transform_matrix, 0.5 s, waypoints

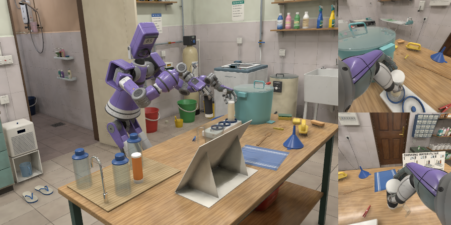R 646 -144 318, 33 42 -85, 79 -61 0, 40, tips 15 18 124, 23 73 125, 6 74 125, -10 43 56. L 656 250 187, 39 -40 -83, -70 -71 1, 49, tips 15 -13 125, 24 -76 126, 6 -76 126, -10 -43 56. Base. Camera 1333 -1782 742, -48 83 -28, 87 49 -5
right matrix: 0.516 0.792 0.328 0.646 0.671 -0.611 0.420 -0.144 0.533 0.003 -0.846 0.318; gripper: 0.040; thumb: 0.015 0.018 0.124; index: 0.023 0.073 0.125; middle: 0.006 0.074 0.125; ring: -0.010 0.043 0.056
left matrix: 0.595 -0.702 0.392 0.656 -0.580 -0.712 -0.395 0.250 0.557 0.008 -0.831 0.187; gripper: 0.049; thumb: 0.015 -0.013 0.125; index: 0.024 -0.076 0.126; middle: 0.006 -0.076 0.126; ring: -0.010 -0.043 0.056
base: 0.000 0.000 0.000

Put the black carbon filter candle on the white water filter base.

right matrix: 0.193 0.974 0.122 0.643 0.824 -0.228 0.519 0.032 0.533 0.000 -0.846 0.271; gripper: 0.026; thumb: 0.016 0.033 0.122; index: 0.023 0.066 0.124; middle: 0.006 0.066 0.123
left matrix: 0.683 -0.560 0.469 0.642 -0.460 -0.828 -0.320 0.316 0.568 0.003 -0.823 0.299; gripper: 0.065; thumb: 0.015 -0.007 0.125; index: 0.024 -0.087 0.126; middle: 0.006 -0.086 0.126; ring: -0.010 -0.040 0.066
